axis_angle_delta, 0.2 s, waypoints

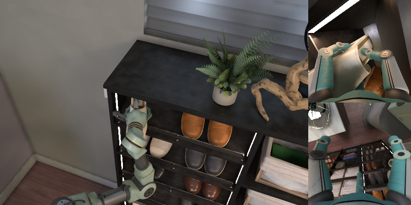R 302 -217 1503, 0 0 -100, 0 100 0, 142, tips 0 -82 147, 71 41 147, -71 41 147. L 468 515 1446, 43 89 -14, -1 16 99, 36, tips 0 13 142, 29 -15 145, -29 -15 144. Camera 118 -367 2396, 31 64 -70, 91 -41 3

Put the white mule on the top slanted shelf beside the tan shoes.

right position: 0.1 0.0 -0.1
left position: 6.5 4.7 1.0; rotation: 0.90 -0.28 -0.32 1.6; gripper: 2.2; thumb: 0.0 -1.1 -0.5; index: -2.3 1.5 -1.1; middle: 2.1 1.4 -0.9
